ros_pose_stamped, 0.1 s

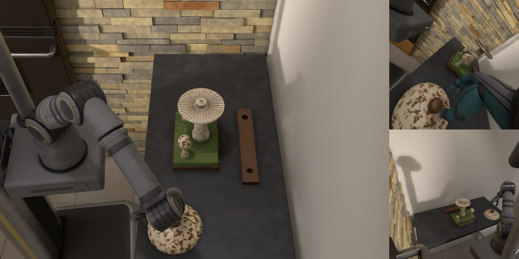R 381 -249 112, 0 0 -100, 30 95 0, 44, tips 12 11 104, 20 67 105, 5 67 105. Base. Camera 383 -779 1134, 7 61 -79, 99 -11 0
pose: {position: {x: 0.3815, y: -0.2487, z: 0.1116}, orientation: {x: -0.154, y: -0.988, z: 0.001, w: 0.001}}
gripper: {position: 0.0439}
thumb: {thumb_x: 0.0122, thumb_y: 0.0109, thumb_z: 0.1042}
index: {index_x: 0.0202, index_y: 0.0673, index_z: 0.1052}
middle: {middle_x: 0.0051, middle_y: 0.0674, middle_z: 0.1052}
base: {forward: 0.0000, left: 0.0000, turn_left: 0.000}

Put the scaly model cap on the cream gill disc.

pose: {position: {x: 0.3813, y: -0.2477, z: 0.1024}, orientation: {x: -0.158, y: -0.987, z: 0.001, w: 0.001}}
gripper: {position: 0.0440}
thumb: {thumb_x: 0.0123, thumb_y: 0.0103, thumb_z: 0.1042}
index: {index_x: 0.0202, index_y: 0.0671, index_z: 0.1051}
middle: {middle_x: 0.0050, middle_y: 0.0678, middle_z: 0.1051}
base: {forward: 0.0000, left: -0.0001, turn_left: 0.000}
